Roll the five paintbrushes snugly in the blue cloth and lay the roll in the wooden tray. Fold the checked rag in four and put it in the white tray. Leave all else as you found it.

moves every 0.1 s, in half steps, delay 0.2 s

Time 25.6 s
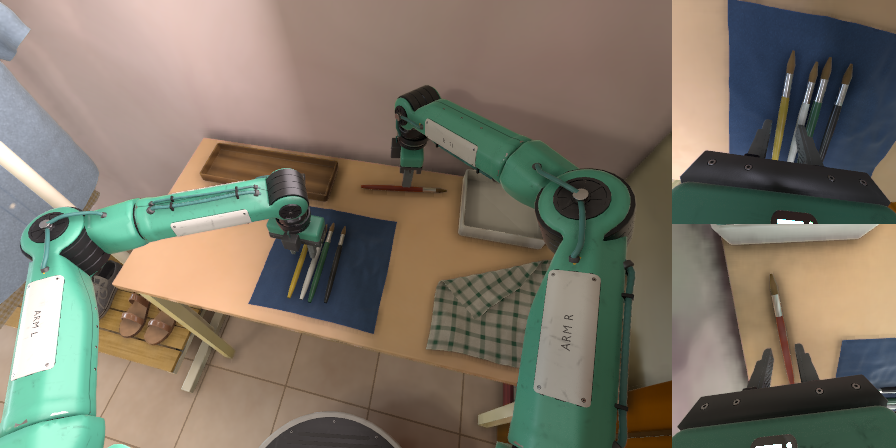C558 R532679393500600500490500401032e572601311 L469682346501600500597499474036e380624319

R500522497 L521502492502500499540
L507508495
L500516497
L499522498e503510500
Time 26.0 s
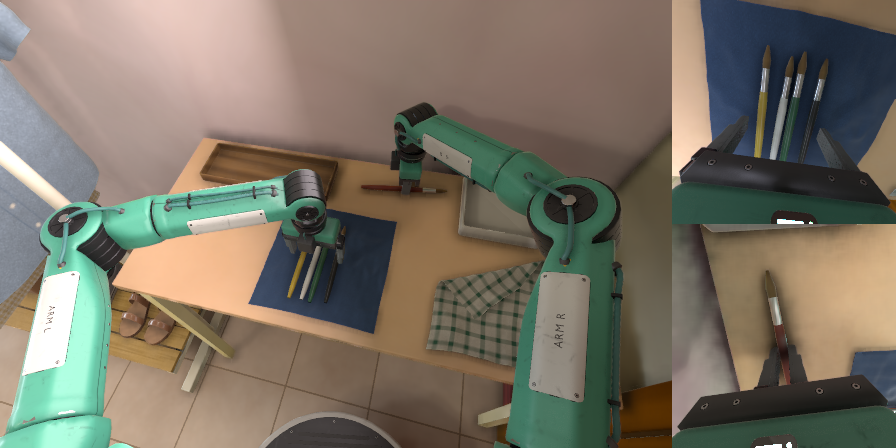C558 R533688392500600499489499401013e572606312 L477681345500600500597500475110e386624321

L499520498e503508500
L499514498e503508500
L499508498e503506500
hold
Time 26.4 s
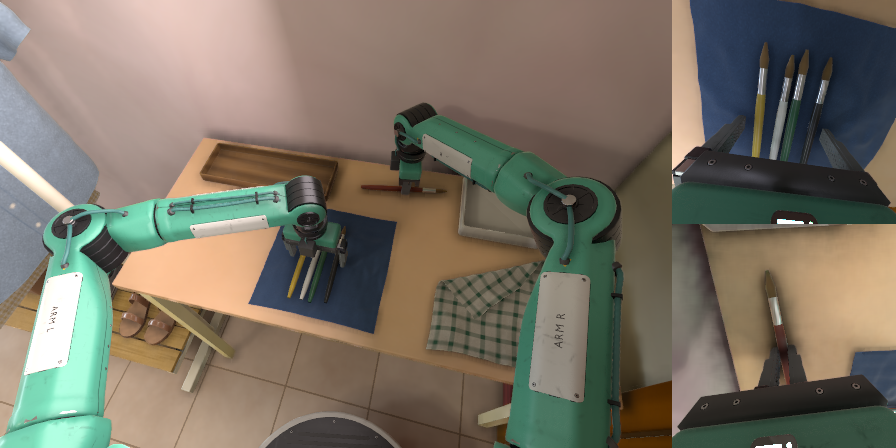C558 R533688392500600499489499401012e572606312 L477685344500600500597500475110e387625321

hold
L500498497500500500486
hold
L502498499
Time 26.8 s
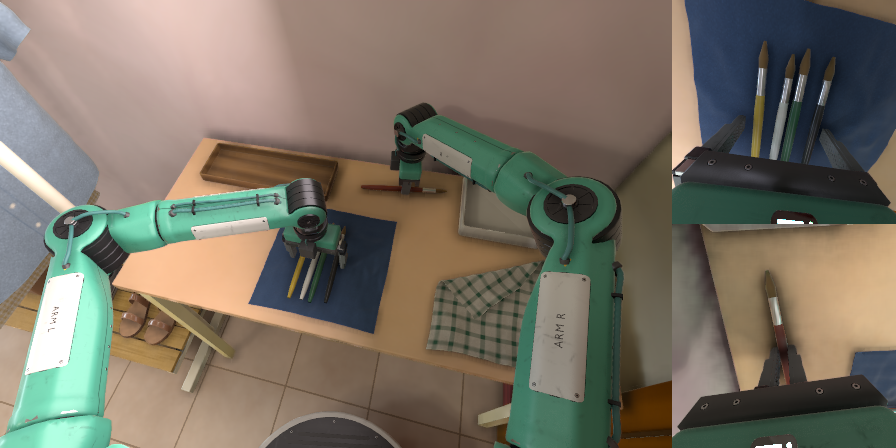C558 R533688392500600500489500401012e572606312 L477687344500600500597500475110e387626321

hold
L500498497500500500481
L500498497
L503498498500500500486
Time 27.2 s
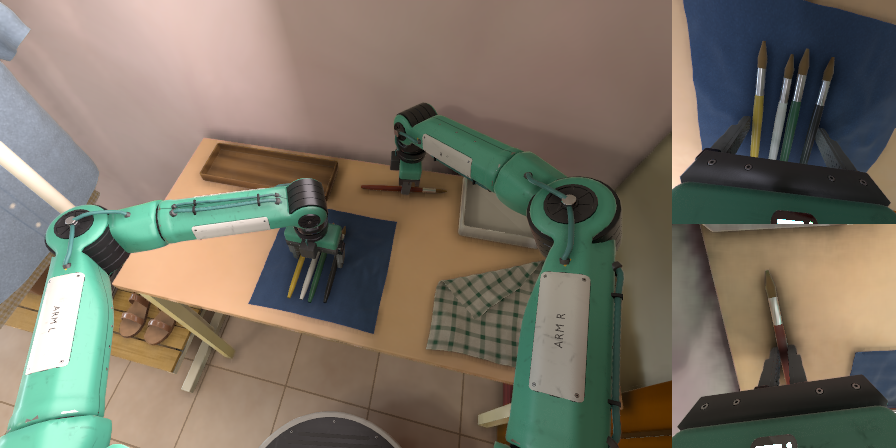C558 R533688392500600500489500401012e572606312 L477687344500600500597500475096e387626321

hold
hold
L500498497500500500493
hold
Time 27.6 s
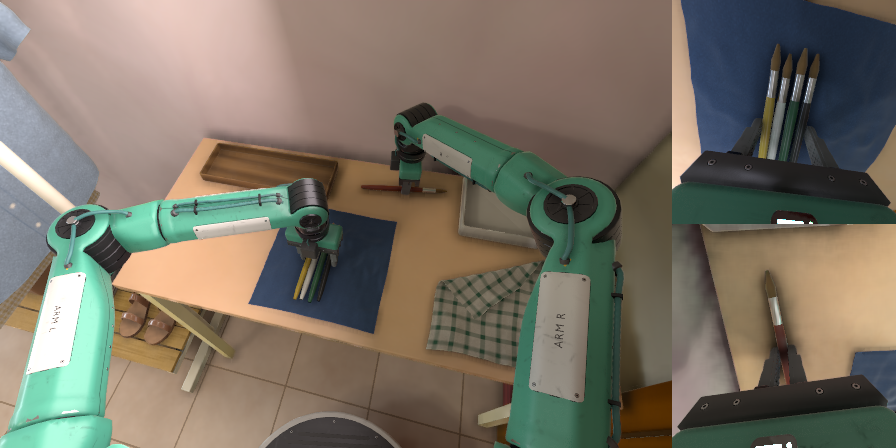C558 R533688392500600500489500401012e572606312 L477687344500600500597500475063e387626321

hold
hold
R499466498 L499468498500500500504
R495432493500498500500 L494438499500500500503
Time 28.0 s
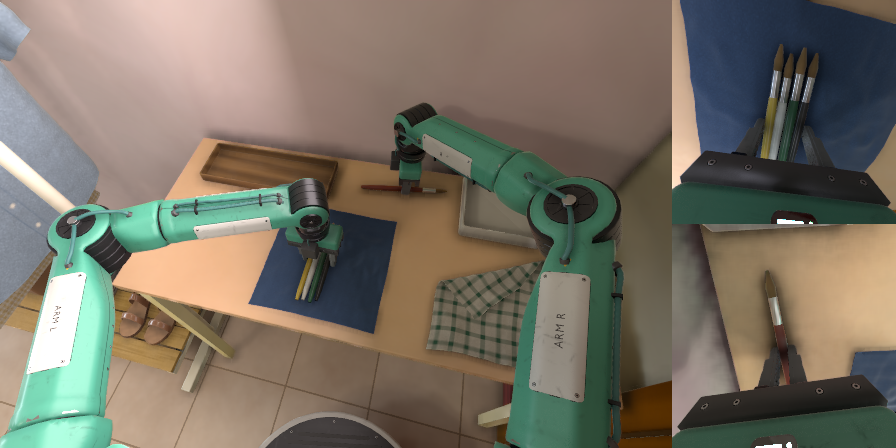C558 R533688392500600500489500401012e572606312 L478687344500600500597500475056e388626321

R477420477502484499500 L471428496
R456432458502466499500 L439440493500500500494
R436460443499452498500 L414464492e425482472
R421486433497442500500 L402484493500500500493e417490465
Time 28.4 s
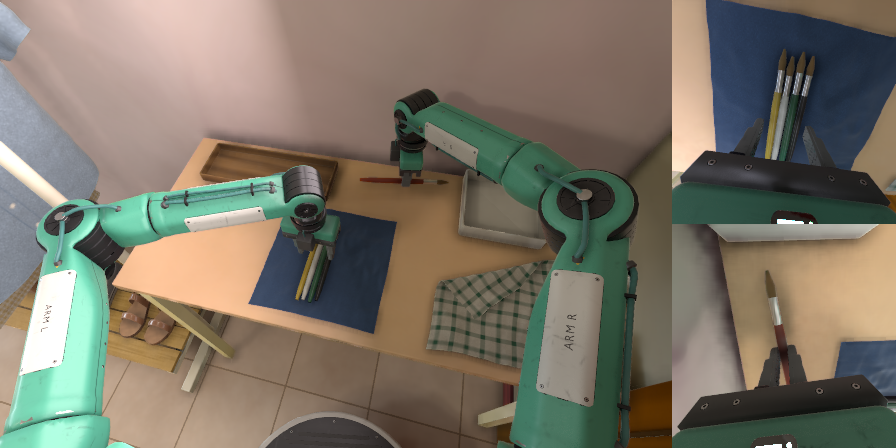C558 R531677391500600500494500400012e573599310 L475676344500600500597500475059e385621321

R415498427498438501500 L398494493e415498459
R416500425500436500500 L395494493500500500494
R417500423500436500500e481490504 L397494492
R416498425500436500500 L397494492501500502494
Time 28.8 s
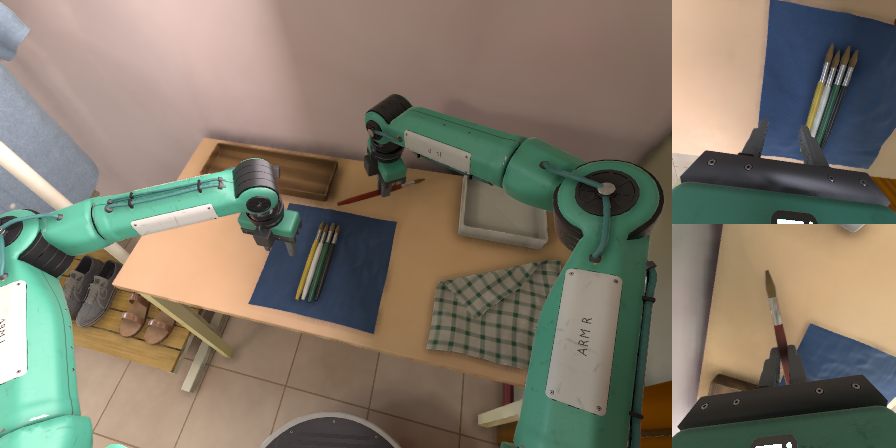C558 R514672377500600500535500406012e574594309 L455671343501600500597499474045e366618313

R417498426500436500500 L399494492
R419500425498436501500 L402494493498500501497
R420502427497436500500 L425496494
R426508432499438498500e458504513 L451496495
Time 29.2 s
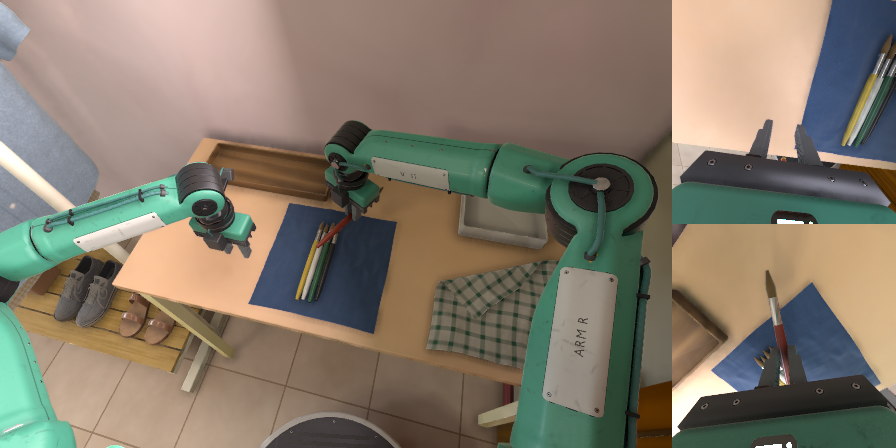C558 R496672361501600501576500434012e570591309 L432670341500600500597500474033e348619300

R441530446500456500500e463512514 L473498497e487494482
R463550465500482503500e471526515
R483554483498494501500
R495542493500498500510
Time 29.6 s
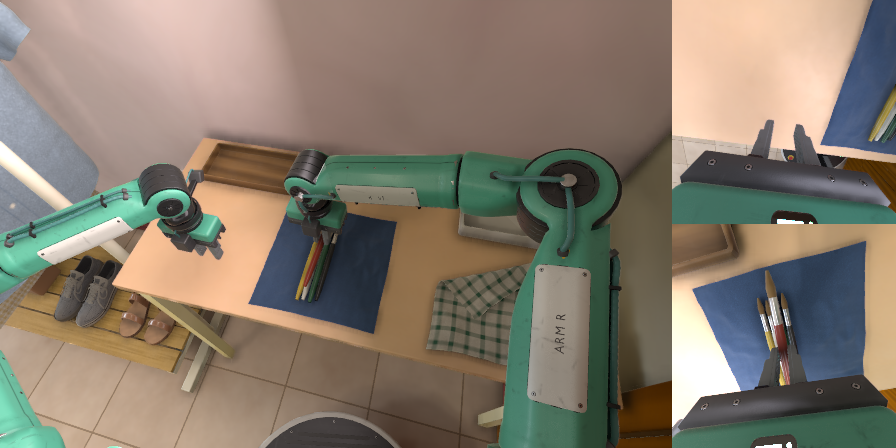C558 R480675347501600501596499472012e561592312 L419670340501600499597499474030e340619292

R500522497501502502508
hold
R503498498500500500500
hold
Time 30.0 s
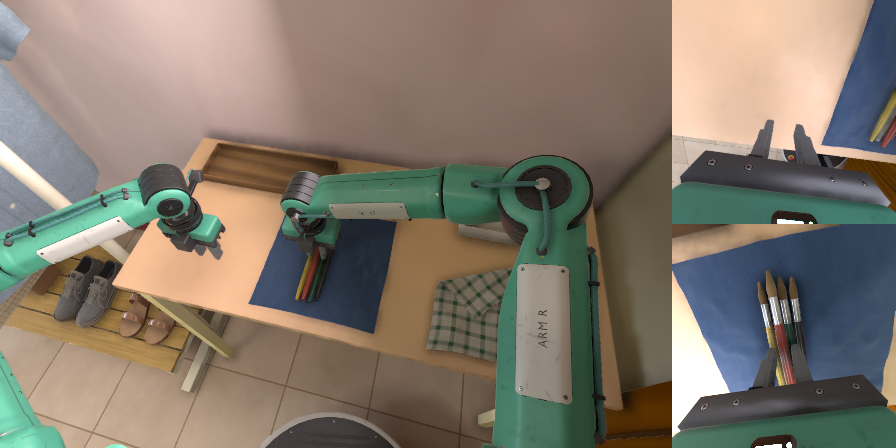C558 R477685344500600500597500474020e559597314 L419670340500600499597500474030e340619292

hold
hold
hold
hold
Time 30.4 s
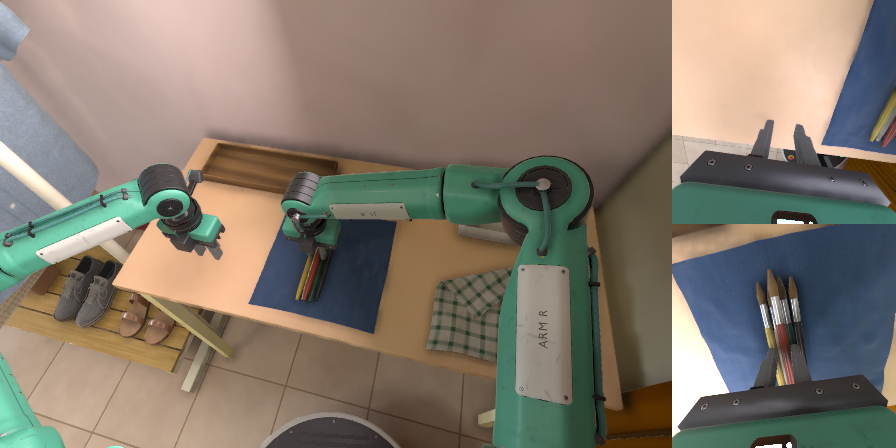C558 R477685344500600500597500474020e559597314 L419670340500600499597500474030e340619292

L503496498
hold
hold
hold
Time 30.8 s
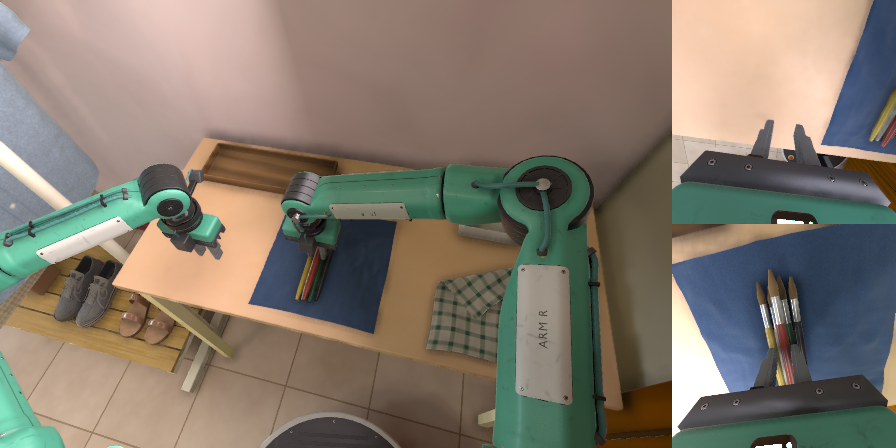C558 R477685344500600500597500474020e559597314 L419670340500600499597500474030e340619292

R496472505
R489448512500500500503
R476444532
R462456554 L507500495
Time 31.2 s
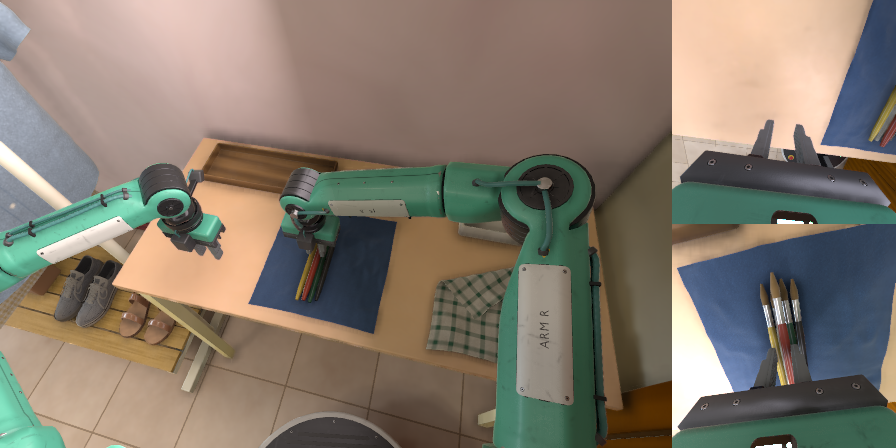C558 R477681346500600500597500474023e559596314 L419670340500600499597500474030e340619292

R452476568 L531502485
R447492571500500500505 L559504473
R448498573 L583506462
R450498569 L594506456
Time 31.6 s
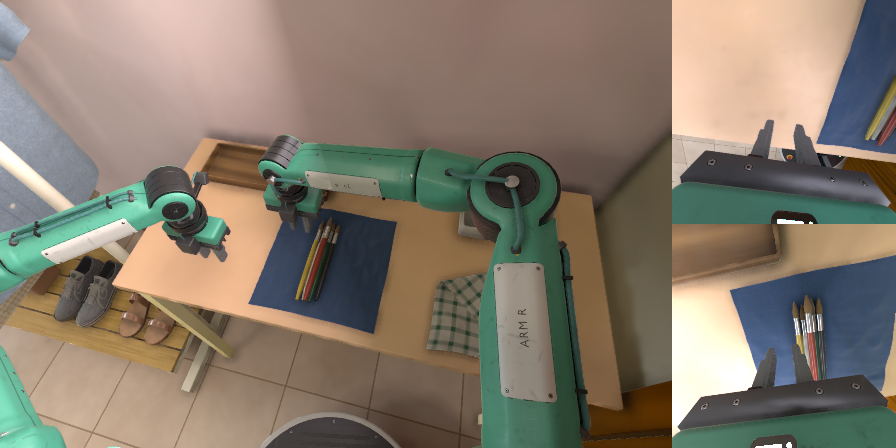C558 R468673358501600499597499474029e549596315 L424670338500600499597500474030e341619293

R458498556 L585504461e551498545
R473498538503500500500 L560504470
R487498519 L532502483
hold
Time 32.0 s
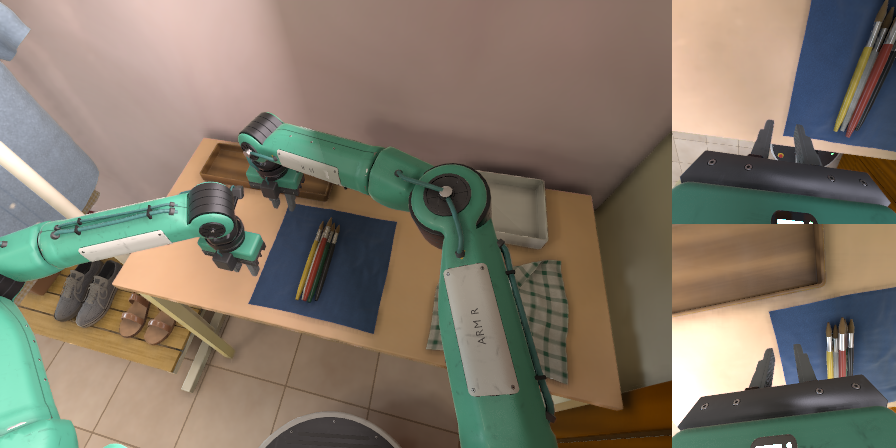C558 R457673372500600499597499474028e532602317 L442672330500600500597500474030e352619303

R502498499 L502498499
hold
hold
hold
R503498498
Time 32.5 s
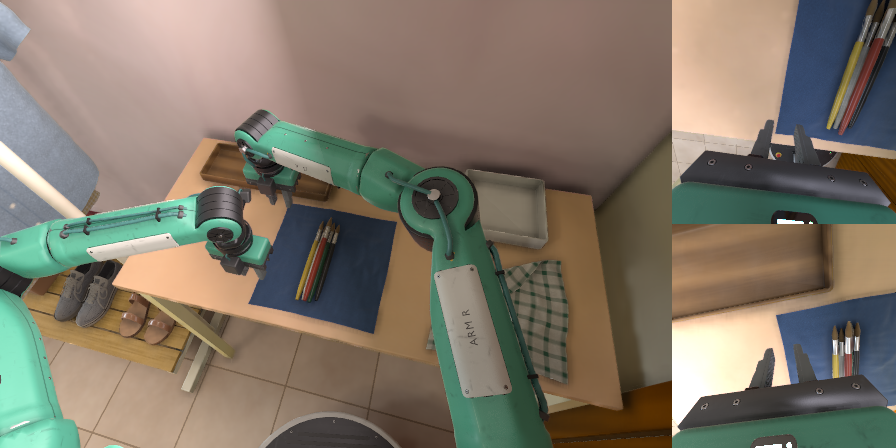C558 R456673374500600500597500474028e528604317 L444672329500600500597500474030e355619305

hold
hold
R502498499
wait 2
R505528497500498497500 L500526497500500497500
R508554497499496496500 L500554497499500496500
R503560498498496497500 L499560498
